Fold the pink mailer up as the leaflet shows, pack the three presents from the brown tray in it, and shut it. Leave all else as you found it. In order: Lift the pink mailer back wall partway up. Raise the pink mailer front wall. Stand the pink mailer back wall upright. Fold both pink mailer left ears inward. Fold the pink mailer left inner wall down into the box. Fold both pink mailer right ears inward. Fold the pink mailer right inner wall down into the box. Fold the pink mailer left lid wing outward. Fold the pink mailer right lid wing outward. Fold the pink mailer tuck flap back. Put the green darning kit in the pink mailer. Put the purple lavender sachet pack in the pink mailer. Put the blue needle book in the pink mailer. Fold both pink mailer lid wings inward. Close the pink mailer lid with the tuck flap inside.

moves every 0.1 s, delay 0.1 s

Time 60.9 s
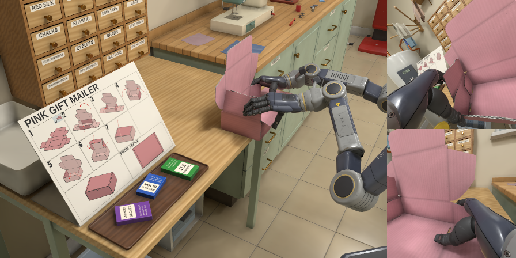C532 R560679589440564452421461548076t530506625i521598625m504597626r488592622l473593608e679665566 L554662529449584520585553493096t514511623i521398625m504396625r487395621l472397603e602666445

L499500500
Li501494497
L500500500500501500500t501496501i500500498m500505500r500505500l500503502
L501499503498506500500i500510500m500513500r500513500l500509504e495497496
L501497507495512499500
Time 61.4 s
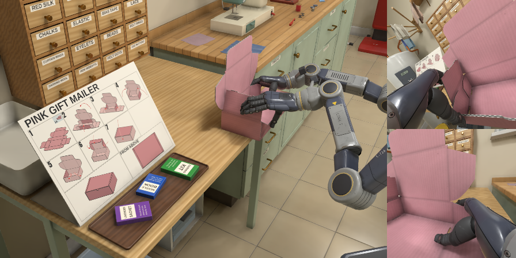C532 R560679589440564452421461548076t530506625i521598625m504597626r488592622l473593608e679665566 L554662529450584521585552491096t515510623i521397625m504398625r487398621l472399604e601665443

L500496508494515499500t500490502i500504501m500501500r500505500l500504502
L501498508494515498500t501474503i500507502m500500501
L501501509493515498500t501458501i500515503m500504501
L500504509493514498500t502457498i500519502m500508500
L501507507492514498500t502468495i501517500m500510499
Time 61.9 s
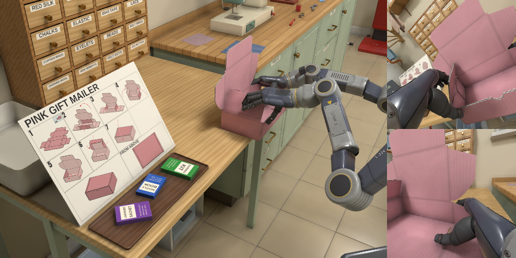C532 R560679589440564452421461548076t530507625i521598625m504597626r488592622l473593608e679666566 L554661533458588523580547463061t514485627i519411627m504408626r487406622l472404607e597662440

L500508506491513498500t503481495i501512498m500505499r500504500l501503501
L500510505490513498500t505479491i501521495m500518498r500512500l501511502
L500510504490512499500t505484493i501520495m500520498r500519500l501518502e489488496
R500515495 L500508503494507499500t504492497i501514497m500515499r500524500l500523501
Lt503501501i501504500m500504501
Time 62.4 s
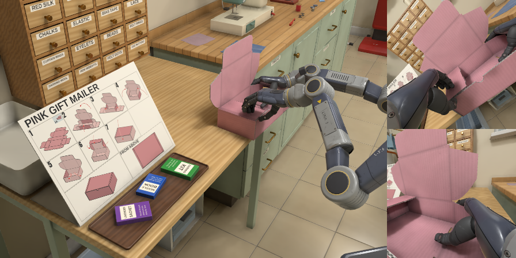C532 R560679589439563452421461548074t530508625i521598625m504597626r488592622l473593608e679665566 L555665535465592516570538439023t513467622i520430625m504430624r487420622l473419609e593658437

Lt503503501i500503500
R500516495 Lm500498501
Lm500499501r500503500l500503500
Lt501501500i501501500
L501506501498501499500t500502501r500501500l500501500
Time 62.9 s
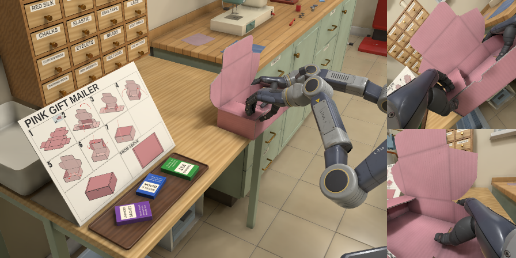C532 R560679589439563452421461548074t531508625i521598625m504597626r488592622l473593608e679665566 L555664535465592517569538438025t515472623i520431625m504431625r487435622l472433609e593658437

L500504499498505499500t500507501i501495501m500494501r500493501l500494501
L500501497499508498500t500518501i501485501m500484501r500483501l499483501
L499501497499507498500t500524500i500478500m500484501r500478501l498476499
L498502498499506499500t500520500i500480500m500482500r500483500l500482498
L498502498499506499500t500512500i500485499r500486499l502491498
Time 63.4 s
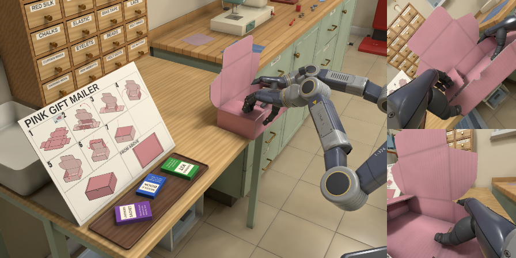C532 R560680589439564452421461548074t531508625i521598625m504597626r488592622l473593608e679665566 L555665535468593519562536430066t515494624i521411625m504415626r487415623l471411609e592657434

L498502497499506499500i500491499l502495498
L498502497498507499500
L497501498498508498500i501498500l500498499
L496501498498510498500i501501500
L496501498498511498500i500504501
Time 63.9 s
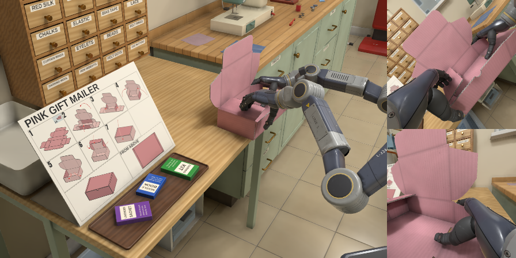C532 R560680589439564452421461548074t531508625i521598625m504597626r488592622l473593608e679665566 L553665533473594521551533420079t515499625i521402625m504408625r487407622l473408608e590654429

L495502497498512499500i500505501
L495503497499513499500
L494503497500513499500i500504500e494489488
L494502497500514500500i500504500
L494503496499515500500
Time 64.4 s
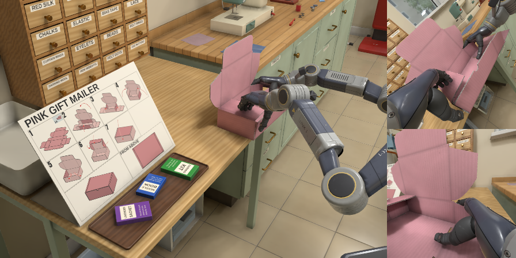C532 R560680589439564452421461548074t531508625i521598625m504597626r488592622l473593608e679665566 L551665532479594526530531410077t515499625i521407625m504408625r487407622l473409608e587649423

L493503497499515500500
L492502498500515499500
L491502498500516499500i500503501
L491502500499516500500
L492501501499514500500
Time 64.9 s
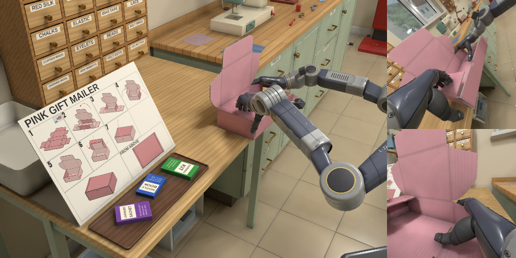C532 R560680589439564452421461548074t531508625i521598625m504597626r488592622l473593608e679665566 L547666531488594531502531405076t515499625i521408626m504407625r487407622l473409608e584644424

L495501501500509500500
hold
Li499501500
hold
L500501501499501500500t500497500i499503500m500504500r500504500l499504501
L497502502500507498500t500496500i500504500m500505500l499505501
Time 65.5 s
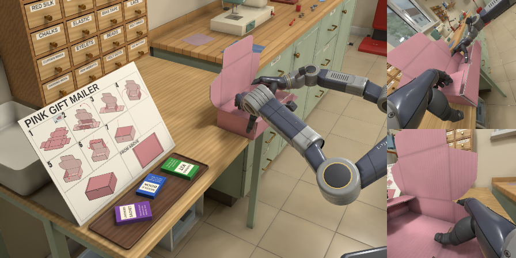C532 R560680589439564452421461548074t531508625i521598625m504597626r488592622l473593608e679665566 L546666531491594532494531405076t515499625i521408626m504408625r487407622l473409608e583644426

L493502504501513496500t500496500r500504500l499504500
L492502505501515497500t500496500i500504500m500505500r500505500l499500499
L492501507501516499500t500496500i500504500m500505500l499497498
L493501507502516499500t500496500i500504500m500505500r500505500l499497498e491485527
L493502507502516499500t500496500i500504500m500505500r500505500l499492498e491481529
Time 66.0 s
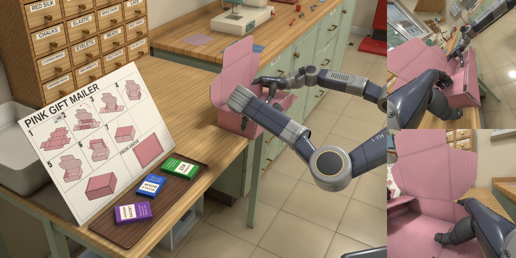C532 R560680589439564452421461548074t531508625i521598625m504597626r488592622l473593608e679665566 L543666534503594535471534411064t515493625i521414626m504415625r487414622l473418611e579638438

L493502508501516500500t500496500i500504500m500505501r500505500
L494501508499515501500t500496500i500504500r500505500
L496502508497514501500t500496500i500505500m499505501r500505500
L499503507496513502500t500496500i500505500m499505500r500505500
L501503506494508505500t500496500i500505500m499505500r500505500
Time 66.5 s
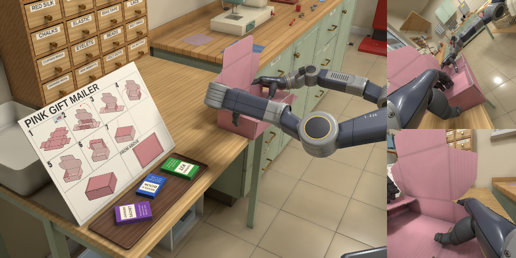C532 R560680589440564452421461548074t531508625i521598625m504597626r488592622l473593608e679666566 L541666538513594532447534422052t515487625i521420626m504421626r488422622l472410609e577624459

L502503504491503506500t500496500i500505500m500505500r500505500
L502504502489500507500t500496500i500506500m500499500r500505500
L501506502489499508500t500496500i500506500r500506500
L501507501489499508500t500496500i500501500r500506500
L501507500490499507500t500496500r500506500
